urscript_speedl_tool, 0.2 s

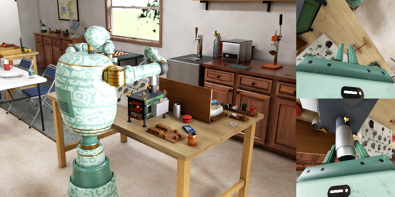R 35 545 2224, 8 91 41, -98 0 18, 55. L -292 542 2286, 1 100 0, -98 1 19, 14. Base. Camera 872, 0 31 95, 100 0 0

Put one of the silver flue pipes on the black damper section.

speedl(in_tool([0.004, -0.001, 0.003, 0.00, 0.00, 0.00]), a=5) # right
rq_move(150) # right
speedl(in_tool([0.000, 0.000, 0.000, 0.00, 0.00, 0.00]), a=5) # left
rq_move(223) # left
set_base([0.000, 0.000, 0.00])
